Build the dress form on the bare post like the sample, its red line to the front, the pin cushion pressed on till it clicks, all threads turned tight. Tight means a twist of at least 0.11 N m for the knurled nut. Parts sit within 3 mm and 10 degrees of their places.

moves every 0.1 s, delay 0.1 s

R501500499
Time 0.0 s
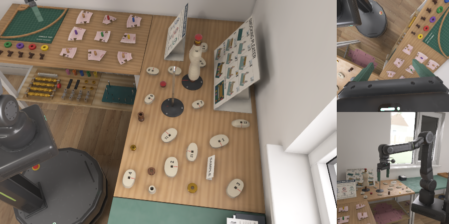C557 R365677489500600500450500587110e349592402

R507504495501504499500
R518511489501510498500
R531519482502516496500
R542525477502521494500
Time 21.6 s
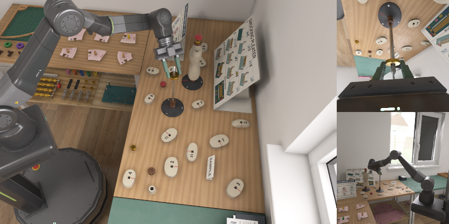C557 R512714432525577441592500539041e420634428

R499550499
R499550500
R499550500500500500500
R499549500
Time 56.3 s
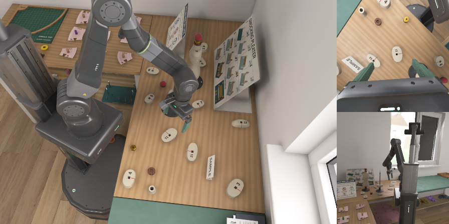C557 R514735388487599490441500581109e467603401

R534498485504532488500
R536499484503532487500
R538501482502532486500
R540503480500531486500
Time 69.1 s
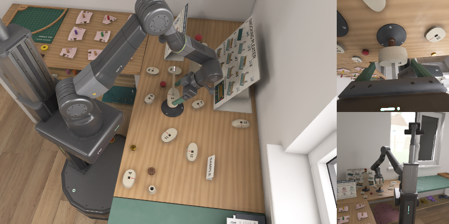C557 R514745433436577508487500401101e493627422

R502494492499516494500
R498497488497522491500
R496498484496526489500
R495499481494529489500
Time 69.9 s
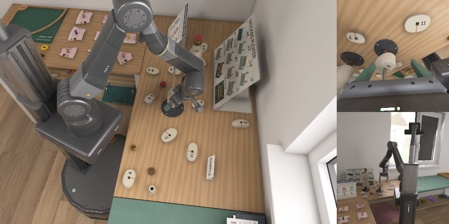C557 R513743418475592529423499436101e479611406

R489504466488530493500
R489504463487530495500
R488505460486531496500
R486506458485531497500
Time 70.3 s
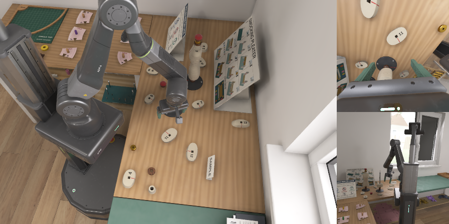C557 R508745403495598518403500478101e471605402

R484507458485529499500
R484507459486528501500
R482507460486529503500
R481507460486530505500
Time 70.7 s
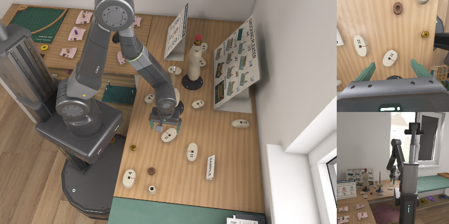C557 R501748385499600498403500522101e469604399

R480507460486530506500
R479507461486530507500
R477507463487530509500
R476508465488530511500
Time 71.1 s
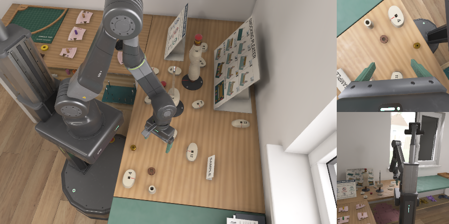C557 R492751368484597482423500563101e475607395

R476509467489530512500
R477509469491531513500
R476509471493530515500
R476510472494529516500
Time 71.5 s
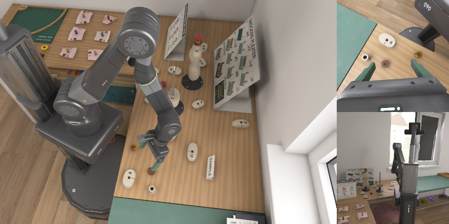C557 R482755354458589482460499592101e485615385

R477511475495528516500
R478512478497527516500
R480511482499524515500
R483510486500520512500
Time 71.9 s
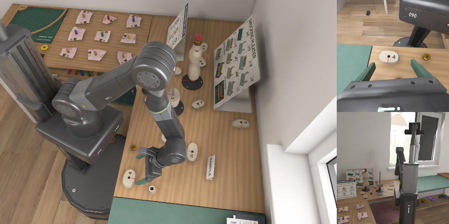C557 R473761344433574501501500600101e495627368

R485511491501513508500
R487514497501506504500
R491512500
R495505501
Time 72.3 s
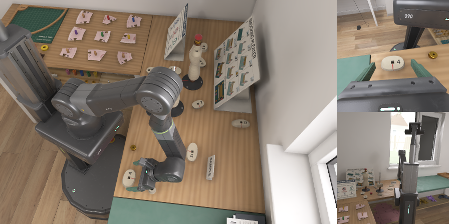C557 R467766340427567514518499598101e498637355

R498500501499500500500
hold
R500500500500500500500
hold
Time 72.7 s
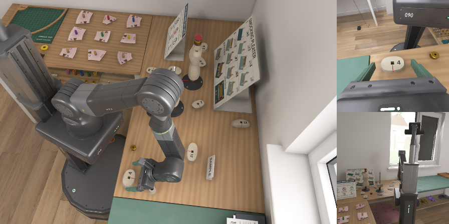C557 R466767341427567513518500598101e499639355

hold
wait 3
R495506501
R491511501
R491511501
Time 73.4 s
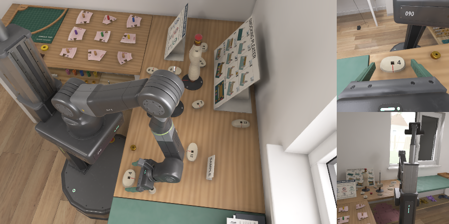C557 R465769341427567513518500598101e499640354

R494507501
R497503501
hold
R499500500
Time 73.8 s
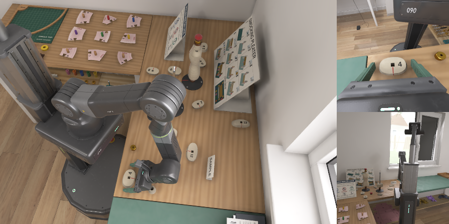C557 R463771341427567513518500598101e501642353

R499500500500500500469
hold
hold
hold
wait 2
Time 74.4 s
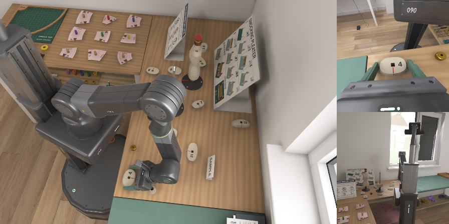C557 R463772341427567514518500598081e501643353

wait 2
R500489502500498500500
R501479504500495500500
R504476509500488499500
R508477514500481499500
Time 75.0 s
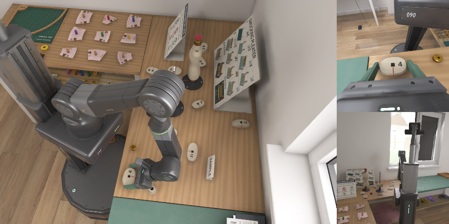C557 R463767341426567511515500599081e499638356

R512474520500473499500
R515471523500468499500
R516470525501466498500
R517470525502466497500
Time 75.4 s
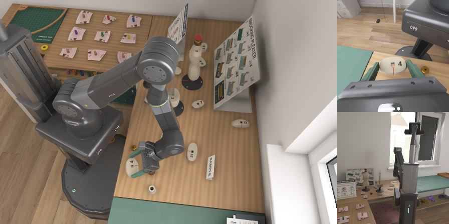C557 R469756349429568483476500597078e497627378

R518470525502466496500
R518469526503465496490
R518468527504465497500
R518467528504465497500
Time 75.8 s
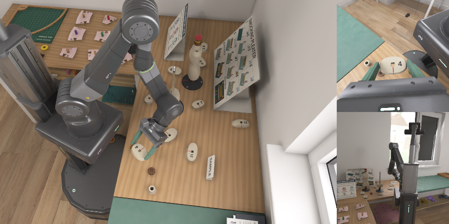C557 R477743361451572452430500572078e482612400

R518465529503466498500
R518464530502466499500
R519462530502465500500
R520461531501465500500
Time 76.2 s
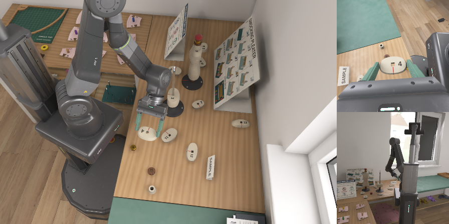C557 R485727374483576437403500526078e458600409

R520459533499465499500
R521459534497465499500
R521460536496465499500
R521462538496466498500
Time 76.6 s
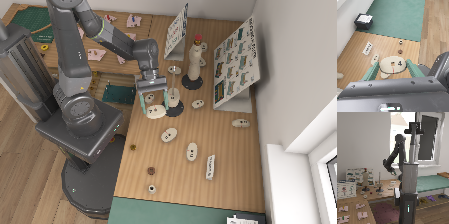C557 R495709389518575436404500472078e434592405

R521465540497466497500
R520470541497465497500
R519479544498465497500
R519487547499465497500
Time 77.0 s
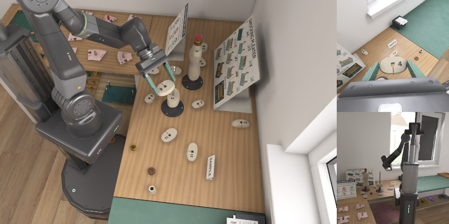C557 R504694406551570451431500428078e421590397

R517496546499467498500
R514503542500471498500
R510506533500478499500
R506506523501485500500
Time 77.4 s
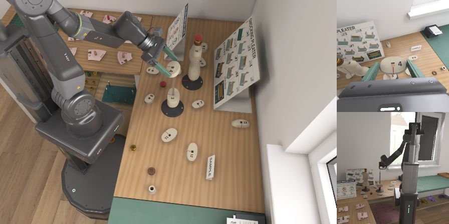C557 R511691426571567480473500404078e419590395

R504504511501492500500
hold
R500501499
hold
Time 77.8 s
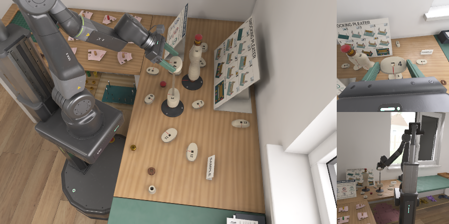C557 R513692433574567490487500401077e421590396

hold
R499503499
R498506499
R499510499
R500512500
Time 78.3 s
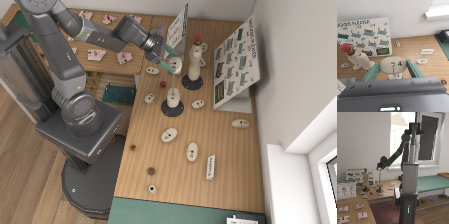C557 R512694433574567490487500401077e421590397

R500514500
R500516499
R500516499
R500517499
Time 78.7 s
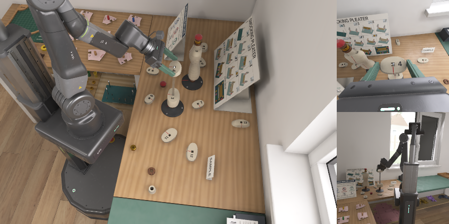C557 R512700433574567490487500401077e426591401

R500523499
R501532500
R501541500
R501547500
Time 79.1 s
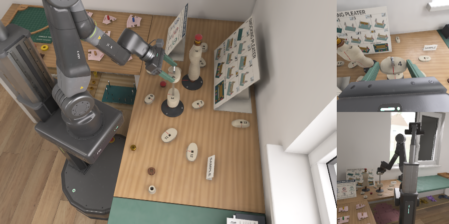C557 R512710433574567490487500401077e436593408

R501549500
R500549500
R500543500
R500536500
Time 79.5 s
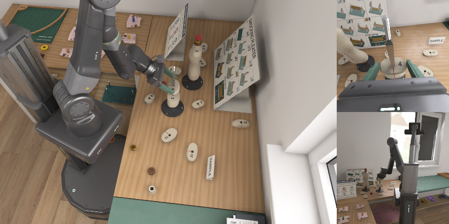C557 R512731433574567490487500401076e461604421

R500526500
R500517500
R500507500
R500506500
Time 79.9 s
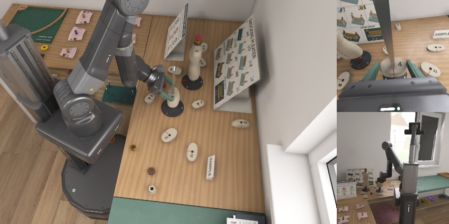C557 R512743433574566490487500401076e475614428

hold
hold
R500500500500500500500
hold
hold
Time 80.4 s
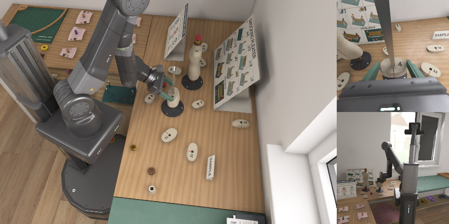C557 R512743433575565490487500401076e475614428

hold
R500500499500500500500
hold
hold
hold
R500500500500500500520
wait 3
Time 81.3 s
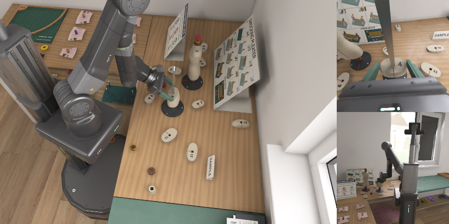C557 R512743433575565490487500401079e475614428

hold
hold
R497497499500500501500
R488490500501499502500
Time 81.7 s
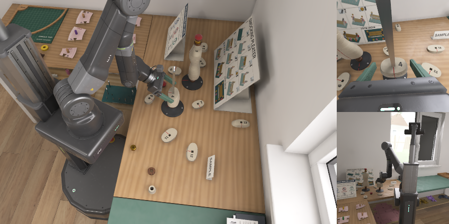C557 R512743433575565490487499401096e475614428

R481483503501499502500
R482480507500501501500
R487481513500502501500
R494483522500503502500
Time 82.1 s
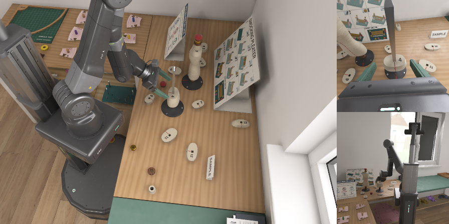C557 R506736435573567490486500401096e464607427

R501484528500504503500
R506487533501506503500
R510489535502508504471
R513492536501509506500
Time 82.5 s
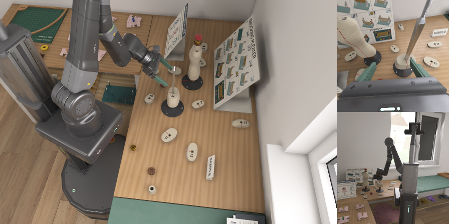C557 R507729449569570485479500402096e450603431

R515493537502510507500
R516495538503512507500
R517497539503515509500
R519500539504517510500
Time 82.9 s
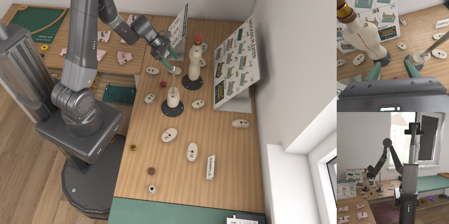C557 R514727466558578477463500407067e447605439

R520501539506518511500
R521502538508518512500
R522503538509519512500
R524504537510520511500
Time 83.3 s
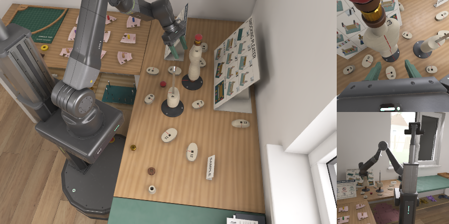C557 R523728483536589472440500420067e453613449

R527505537511520511500
R529507537514521511500
R531509538516522511500
R533510538519523511500
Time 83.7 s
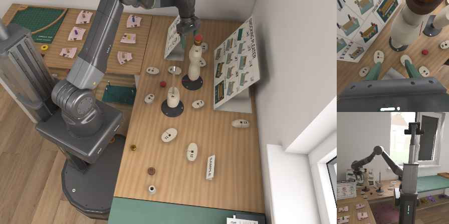C557 R535731500513598482418500443067e465626457

R533513539521523510500
R530515538523522509500
R526518536525522507500
R523521534526522505500
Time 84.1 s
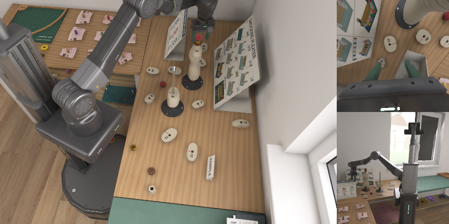C557 R549737517496599512403499474067e480642460

R519524534527521503500
R515530534528520500500
R512535531526519499500
R508539525520514498500
